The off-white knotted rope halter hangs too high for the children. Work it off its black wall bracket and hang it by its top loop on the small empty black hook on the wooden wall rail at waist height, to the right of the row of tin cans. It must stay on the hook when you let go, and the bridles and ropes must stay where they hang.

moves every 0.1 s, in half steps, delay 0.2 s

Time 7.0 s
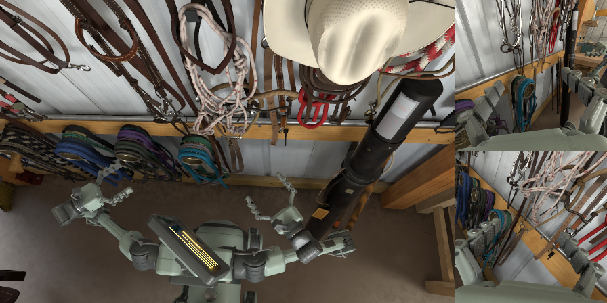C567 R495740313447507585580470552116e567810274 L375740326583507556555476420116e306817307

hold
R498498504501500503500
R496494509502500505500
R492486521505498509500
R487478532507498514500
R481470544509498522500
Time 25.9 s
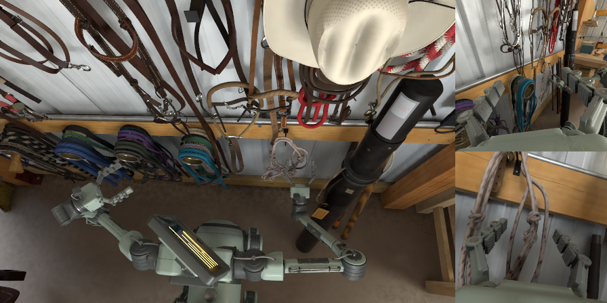C567 R536826359506459591600497493098e571797251 L375740326583507555555476420116e306817307

R477500407
R479500413e494480453
R482498425e495484460
R489498448e497490474
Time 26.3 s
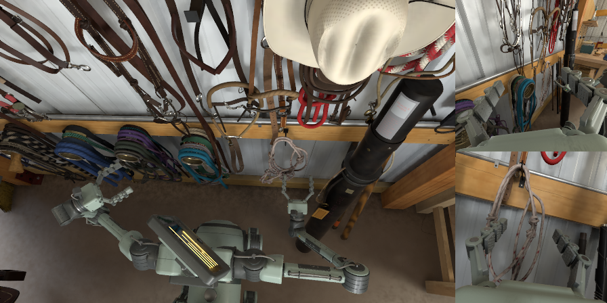C567 R532826342506459591600497492098e571793243 L375740326583507555555476420116e306817307

R495500469
R496500485
hold
hold
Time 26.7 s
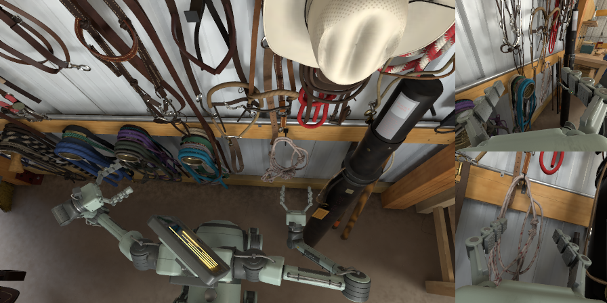C567 R530826332506459591600497492098e570790236 L375740326583507555555476420116e306817307

hold
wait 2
R502502501
R502504501
hold
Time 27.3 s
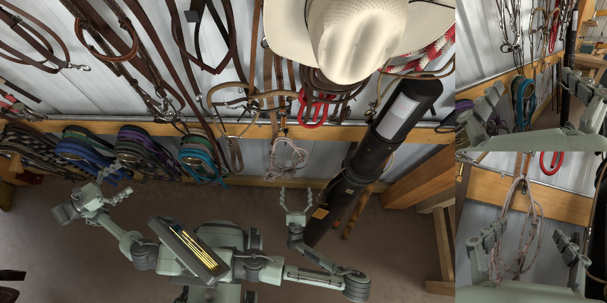C567 R530826332505459591600497493098e570790236 L375740326583507555555476420116e306817307

hold
hold
hold
hold
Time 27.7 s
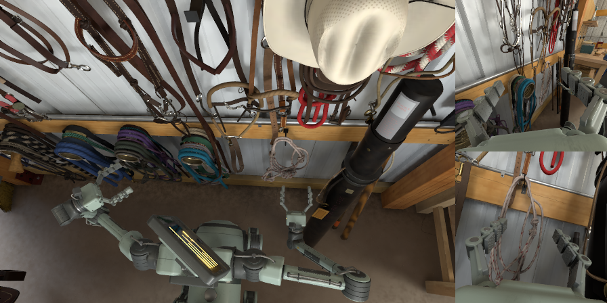C567 R530827332505459591600497493098e570790237 L375740326583507556555476420116e306817307

hold
hold
hold
hold
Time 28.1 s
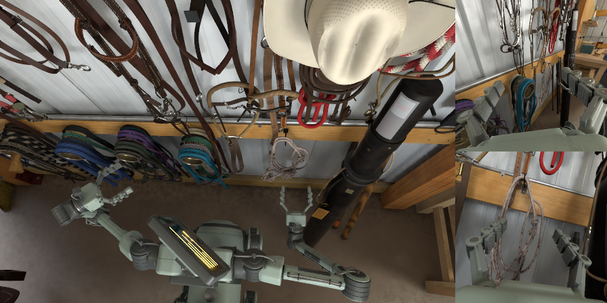C567 R530827332505459591600497493098e570790237 L375740326583507556555476420116e306817307

hold
hold
hold
hold
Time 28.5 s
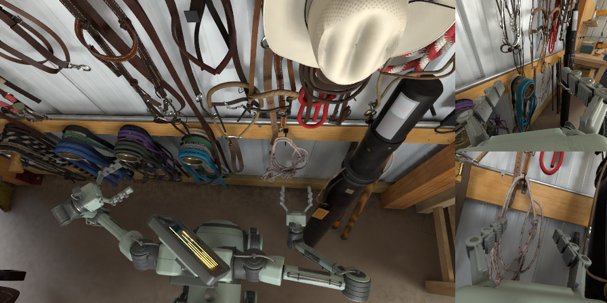C567 R530827332505459591600497493098e570790237 L375740326583507556555476420116e306817307

done
